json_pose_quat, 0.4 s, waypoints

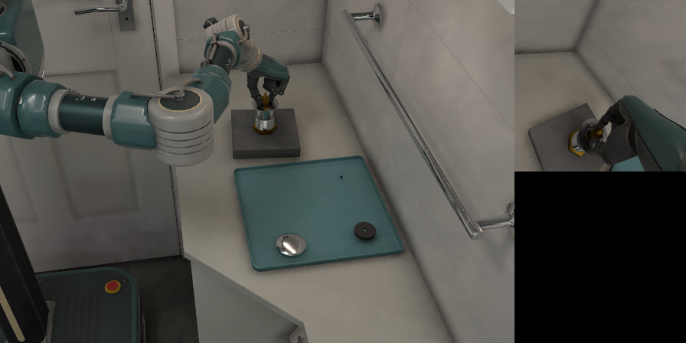R 570 67 116, -1 2 -100, 91 41 0, 6, tips 16 33 123, 16 63 125, 6 45 63, -10 43 56, -22 41 51. Base. Camera 378 -1001 879, 12 73 -67, 99 -15 1
{"arm": {"position": [0.570, 0.067, 0.116], "rotation": [0.009, -0.541, -0.841, -0.004], "gripper": 0.006, "thumb": [0.016, 0.033, 0.123], "index": [0.016, 0.063, 0.125], "middle": [0.006, 0.045, 0.063], "ring": [-0.010, 0.043, 0.056], "little": [-0.022, 0.041, 0.051]}, "base": [0.000, 0.000, 0.000]}

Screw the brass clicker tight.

{"arm": {"position": [0.572, 0.066, 0.116], "rotation": [0.006, -0.813, -0.583, -0.003], "gripper": 0.000, "thumb": [0.017, 0.040, 0.122], "index": [0.017, 0.055, 0.123], "little": [-0.021, 0.041, 0.051]}}
